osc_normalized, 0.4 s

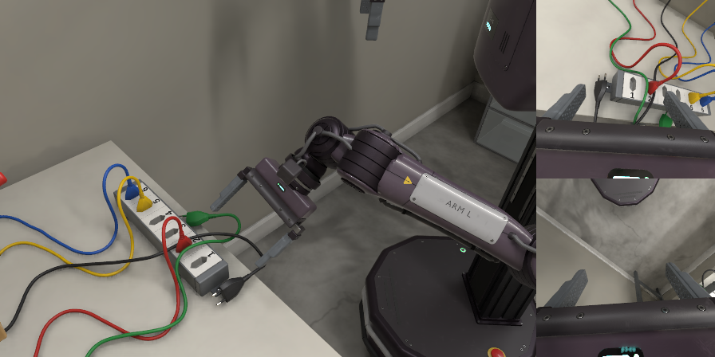R 374 -30 320, 0 0 -100, 0 100 0, 110. L 593 346 117, 68 34 -65, 67 -65 35, 110. Camera 519 859 703, 4 -74 -67, -100 -5 0

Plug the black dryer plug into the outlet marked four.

[0.000, 0.000, 0.000, 0.000, 0.000, 0.000, -1.00, -0.146, -0.041, -0.176, 0.196, 0.305, -0.019, -1.00]
